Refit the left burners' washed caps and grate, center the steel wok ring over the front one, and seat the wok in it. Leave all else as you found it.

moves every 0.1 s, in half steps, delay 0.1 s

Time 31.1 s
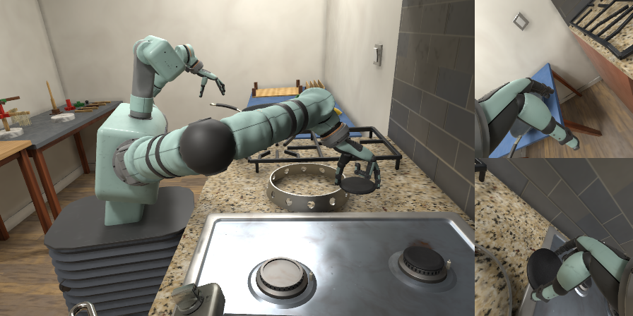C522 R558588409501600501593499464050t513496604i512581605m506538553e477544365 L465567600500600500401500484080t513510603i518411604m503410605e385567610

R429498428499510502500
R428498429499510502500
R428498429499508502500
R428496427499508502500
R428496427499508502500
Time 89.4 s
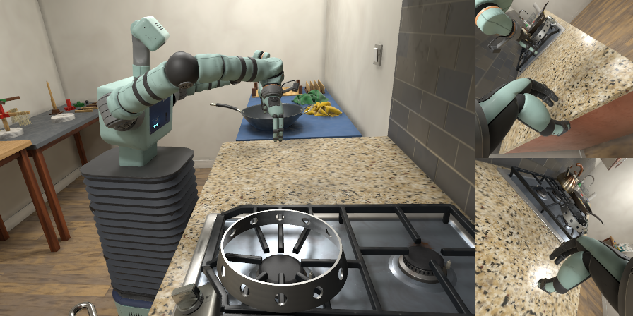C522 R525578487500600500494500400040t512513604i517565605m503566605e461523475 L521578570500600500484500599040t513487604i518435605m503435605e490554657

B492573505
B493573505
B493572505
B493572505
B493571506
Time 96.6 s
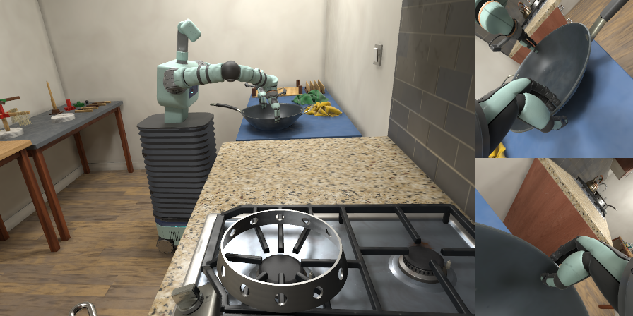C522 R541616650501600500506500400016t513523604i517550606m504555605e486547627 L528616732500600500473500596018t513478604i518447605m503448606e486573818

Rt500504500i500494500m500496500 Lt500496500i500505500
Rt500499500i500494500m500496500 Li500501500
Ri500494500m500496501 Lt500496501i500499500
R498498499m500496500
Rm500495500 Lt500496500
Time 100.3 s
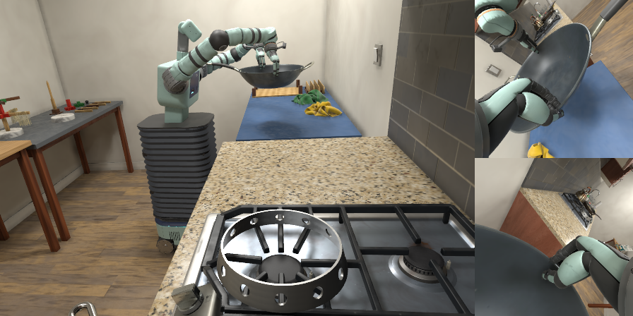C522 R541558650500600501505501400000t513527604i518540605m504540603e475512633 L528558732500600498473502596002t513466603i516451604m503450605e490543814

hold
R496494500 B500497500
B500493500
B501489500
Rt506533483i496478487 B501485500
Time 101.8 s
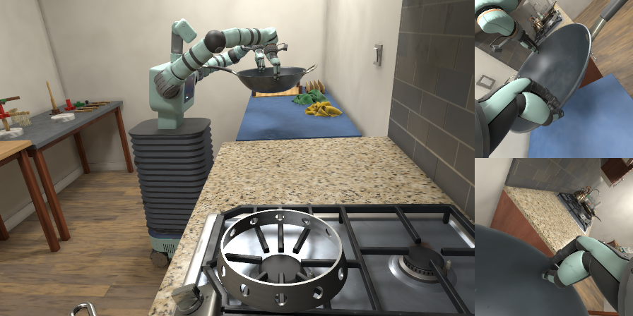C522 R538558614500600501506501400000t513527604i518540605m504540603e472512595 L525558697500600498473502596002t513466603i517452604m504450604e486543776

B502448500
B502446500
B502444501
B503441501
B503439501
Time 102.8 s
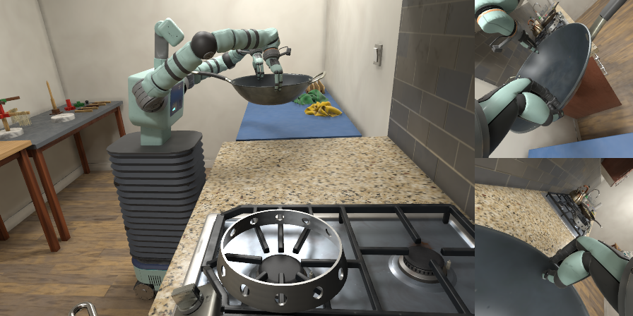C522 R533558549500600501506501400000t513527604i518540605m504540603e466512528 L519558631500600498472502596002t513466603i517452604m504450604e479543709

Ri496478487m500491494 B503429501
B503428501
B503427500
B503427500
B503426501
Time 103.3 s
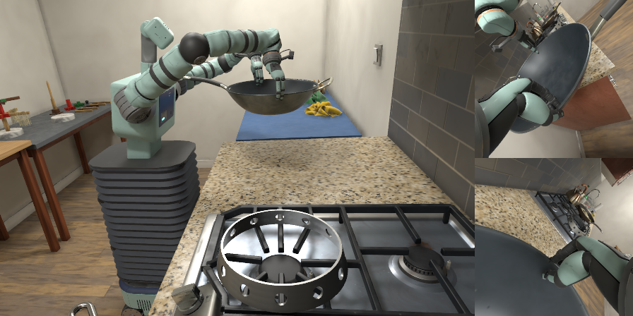C522 R529558509500600501506501400000t513527604i518540605m504540603e463512488 L515558591500600498472502596002t513466603i517452604m504450604e476543669

B504425501
B504426501
B503426501
B503427501
B503427501
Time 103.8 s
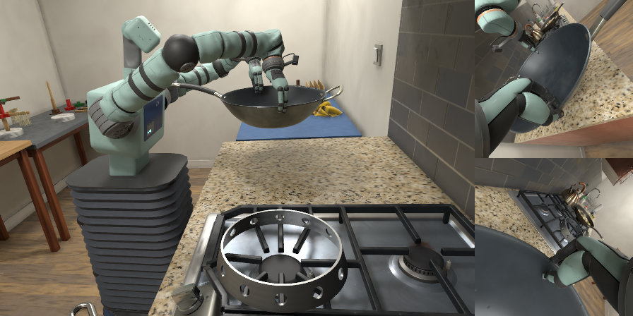C522 R527558468500600501507501400000t513527604i518540605m504540603e460512447 L512558550500600498471502596002t513466603i517452604m504450604e472543628

B503428500
B503429500
B503430501
Ri496479488m500490493 Lt500472485 B503431501
L496492500 B503432501
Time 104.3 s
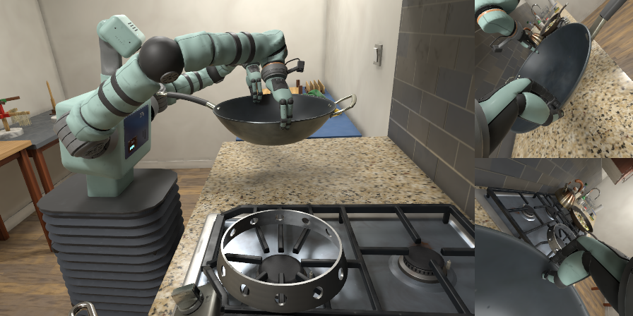C522 R523558428500600501507501400000t513527604i518540605m504540603e457512407 L509558511500600498471502596002t513466603i517452604m504450604e469543588

B503434501
B503436500
B503438500
B503440501
B503443501
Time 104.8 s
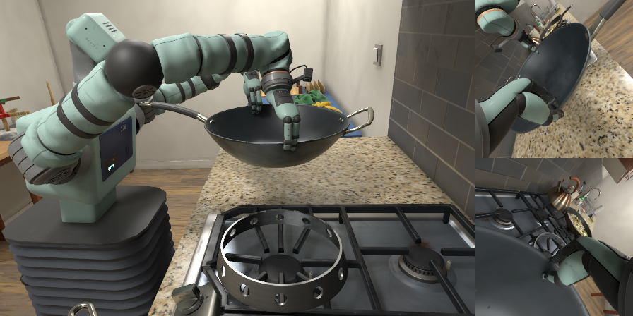C522 R521558392500600501507501400000t513527604i518540605m504540603e455512372 L506558475500600498471502596002t513466603i517452604m504451604e466543553

B502445501
B502448500
B502450500
B502453501
B502456501
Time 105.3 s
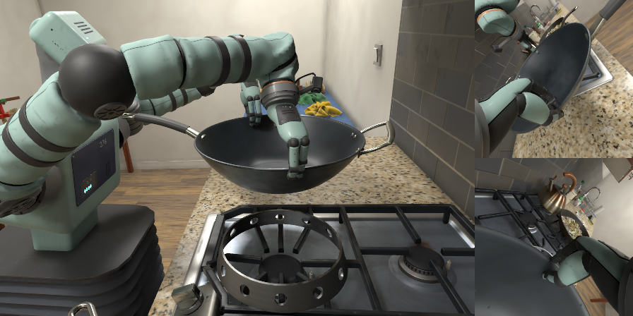C522 R519558363500600501508501400000t513527604i518540605m504540603e453512343 L504558445500600498471502596002t513466603i517452604m504451604e464543524

B502460500
B502463500
B501466500
B501469501
B501473501
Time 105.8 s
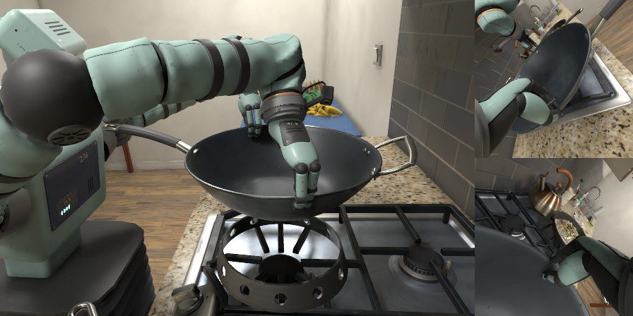C522 R518558342500600501508501400000t513527604i518540605m504540603e452512323 L502558424500600498471502596002t513466603i517452604m504451604e462543504

B501477500
B501480500
B501484500
B501488500
B500492500
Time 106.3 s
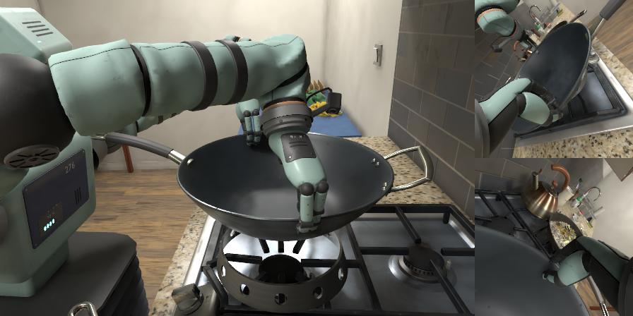C522 R517558331500600501508501400000t513527604i518540605m504540603e451512313 L502558413500600499470501596002t513466603i517452604m504451604e461543494

B500495500
hold
hold
hold
hold
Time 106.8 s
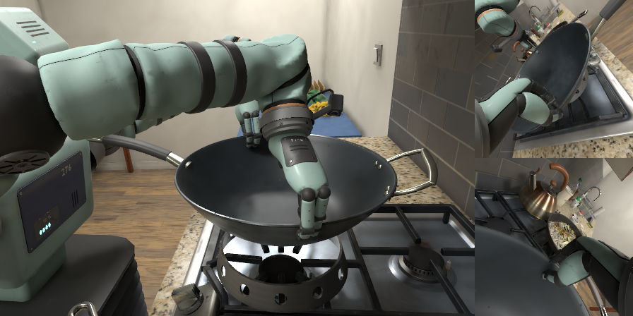C522 R517558329500600501508501400000t513527604i518540605m504540603e451512312 L501558412500600498470502596002t513466603i517452604m504451604e461543493

hold
hold
R493492492500500500500 L493492492500500500500
R490492484 L492492485
R489492474 L490492472
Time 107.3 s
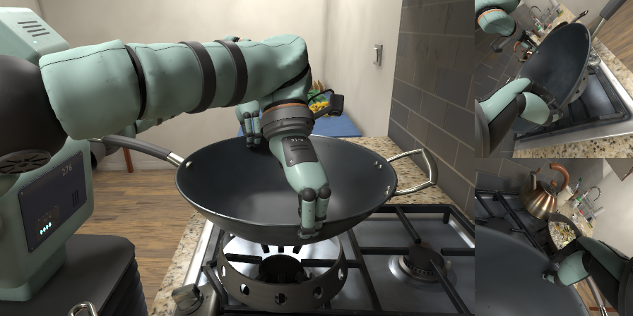C522 R516558329500600502508502400000t513527604i518540605m504540603e450512310 L501558411501600497470503595002t512466603i517452604m504451604e462543492

R487494464 L485492463
R486498461 L486496461
R486502466 L489502465
R490504477 L490504477
R493504487 L492506489
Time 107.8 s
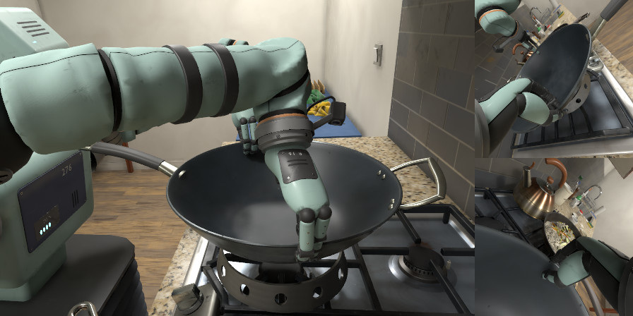C522 R514560320500600502508502400000t513527604i518540605m504540603e448513303 L499559402501600497470503595001t512466603i517452604m504451604e465543487

R495500497m501489492 L495502497
L496496500
hold
hold
R494498499 L494496499
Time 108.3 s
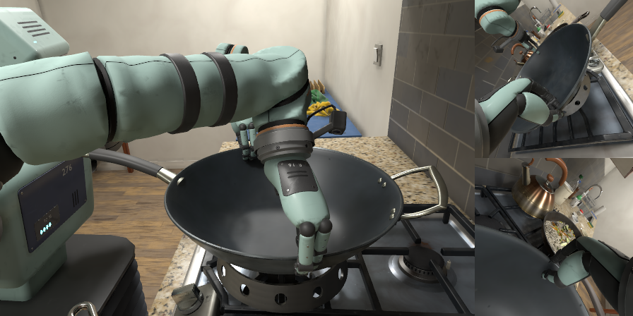C522 R514561319500600502508502400000t513527604i518540605m503540603e447513302 L499561401501600497470503595001t512466603i517452604m504451604e466544487

R492504498 L492500498504500500500
R492508498 L493506496
R492512498 L493510496
R494512499 L494510499
R496506500 L494506499
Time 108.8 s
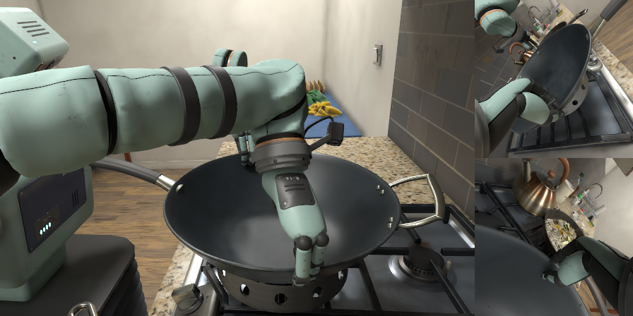C522 R513565318500600502508502400000t513527604i518540605m503540603e448515300 L498565400501600497470503595001t512466603i517452604m504451604e466546488

R496500500 L496502500
R494498499 L496498500t502472485
hold
R496494500
hold
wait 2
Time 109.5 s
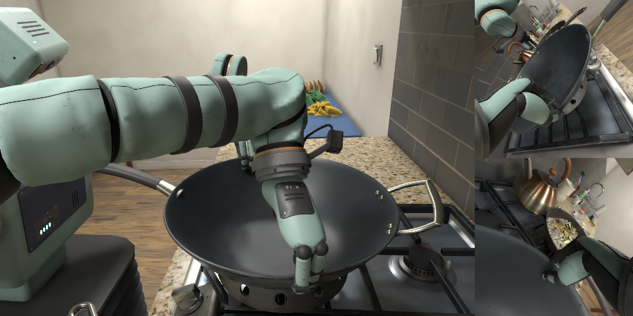C522 R513567318500600502508502400000t513527604i518540605m503539603e448516300 L498566400501600497470503595001t512466603i517452604m504451604e466546488

hold
hold
L494494499
hold
L496492500
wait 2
R496496500t502518494i498489495m501494496 L496498500t501485494i500510496m500506497
Rt500501500i500499500m500499500 Lt500501500i500501500m500501500
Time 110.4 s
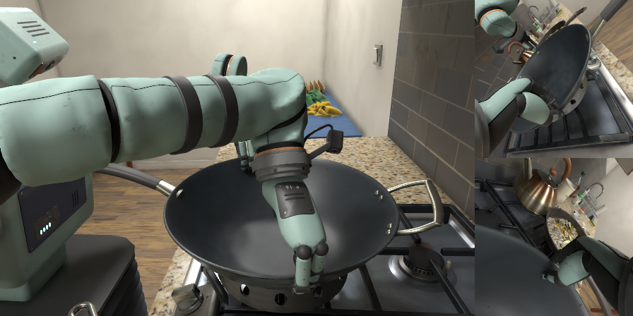C522 R513567318500600502508502400001t513527604i518540605m504540602e448516300 L498566400501600497470503595002t512466604i517452604m504451604e466546488

Rt500499500i500501500m500501500 Li500499500m500499500
Rt500499500i500501500m499502500 Lt500501500i500498500m500498500
Rt500499499i500503500m500503499 Lt500501499i500498499m500496500
Rt500499499i500502499m499503500 Lt500501499i500497500m500496500
Rt500495500i501513499m499512502 L497496501500500500500t500510500i500490501m500491501
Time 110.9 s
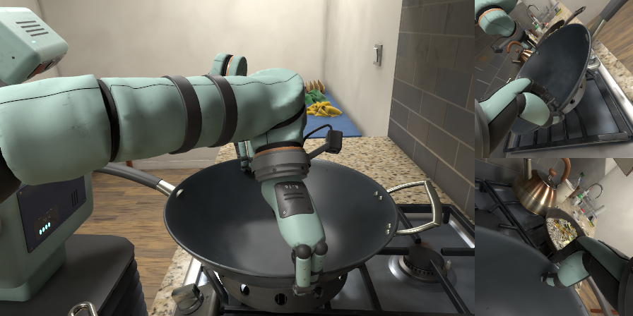C522 R513567318500600501508501400008t513522604i518543606m504543602e448516300 L498566400500600498470502595009t512470604i517450604m504448604e466546487

Rt500489500i500520498m500515502 Lt501519500i501484501m500485501
Rt500487501i499519500m500517502 Li501487501m499488501
Rt500492500i499513500m500514501 Lt500509500
Rt500499500i499506501
Rm500505500
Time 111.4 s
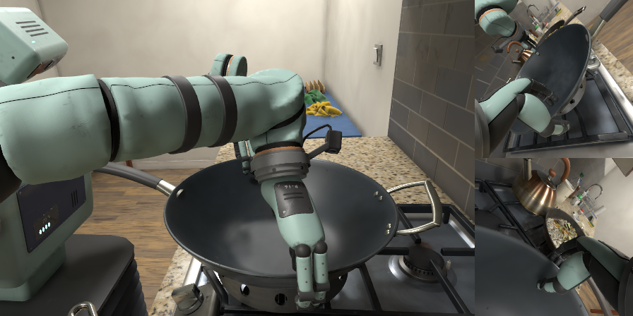C522 R513567318500600501508501400040t513511604i518565605m503563605e448516300 L498566400500600498470502595040t513487604i517435605m503435605e466546488

hold
hold
R497492501t500496500i500505500m500505500 L496492498t500505500i500494500m500494500
R497484501t500490500i500510500m500511500 L496484498t500511500i500489500m500489500
R496470498t500485500i500515500m500515500 L498470499t500516500i500484500m500484500
R496454498t500482499i500517499m500517500 L497454501t500517500i500486500m500483500
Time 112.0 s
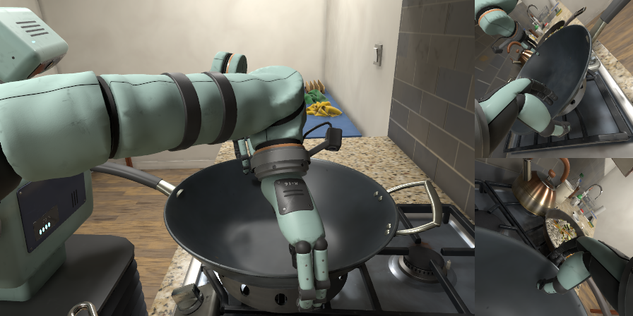C522 R513565318500600501508501400053t513507604i518572606m503572605e448514301 L498564400500600498470502595054t512494604i518427605m503427605e466544487

R488442501t500485499i500513499m500515500 L490442502t500514499i500490499m500486500
R479436502i500508499 L479434502i500492499
R461438505 L460436504
R440444507 L441444506
R429452506e461472480 L431454507
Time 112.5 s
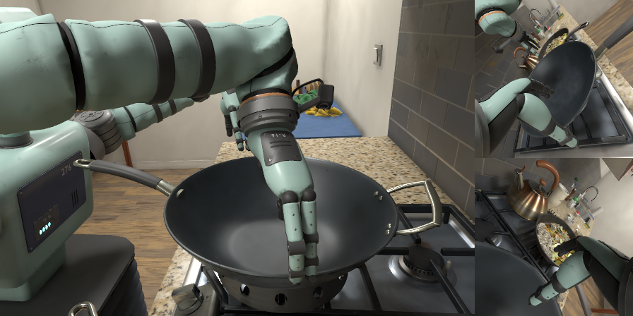C522 R507550319501600501508501400081t513490603i518588605m503590605e440504301 L492549401501600498470502595080t512510603i518411604m503411605e463535487

R431460507 L431462507
R445472506 L446470504
R467484503 L467482503
R484492501 L486490502
hold
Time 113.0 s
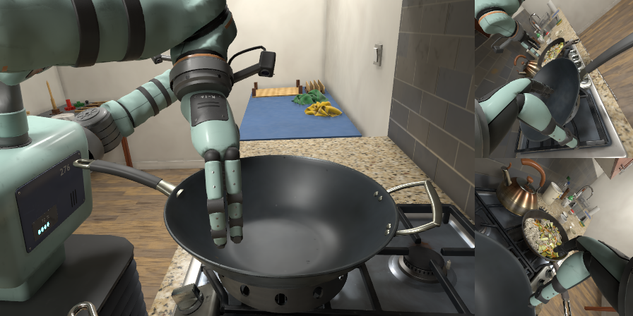C522 R493542320501600501508501400081t513490603i518587605m503590605e432500297 L478541402501600498470502595080t512510603i518411604m503411605e459530490

hold
L496498500
hold
hold
hold
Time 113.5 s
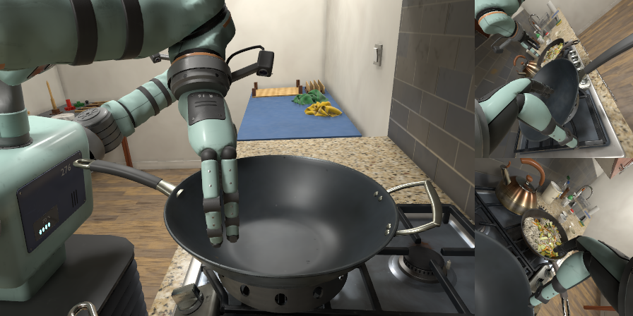C522 R493542320500600501508501400081t513490603i518587605m503590605e432499297 L478541402500600498470502595080t512510603i518411604m503411605e459530490

hold
L501498498
hold
L498496499
hold
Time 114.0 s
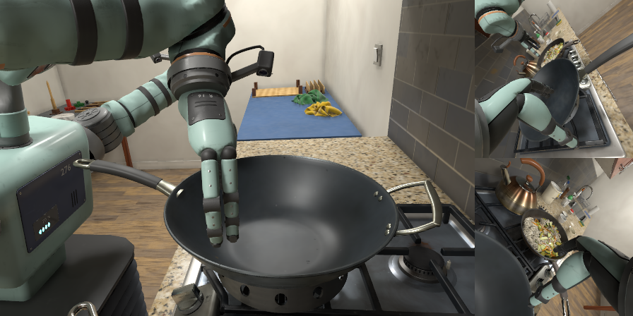C522 R493542320500600501508501400081t513490603i518587605m503590605e432500297 L478541402500600498470502595080t512510603i518411604m503411605e459530490

hold
hold
hold
hold
hold
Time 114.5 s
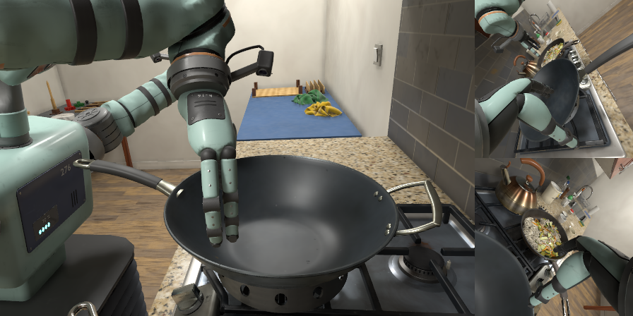C522 R493542320500600501508501400081t513490603i518587605m503590605e432500297 L478541402500600498470502595080t512510603i518411604m503411605e459530490

hold
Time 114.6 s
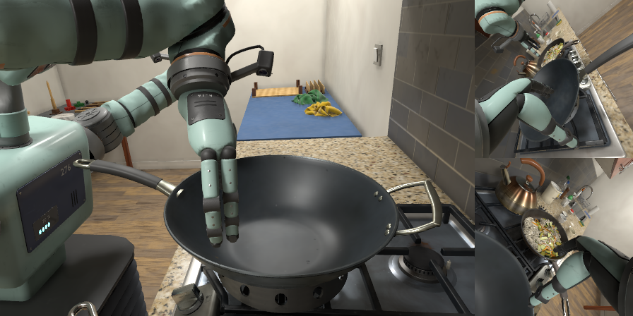C522 R493542320500600501508501400081t513490603i518587605m503590605e432500297 L478541402500600498470502595080t512510603i518411604m503411605e459530490

hold
hold
hold
hold
hold
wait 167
done
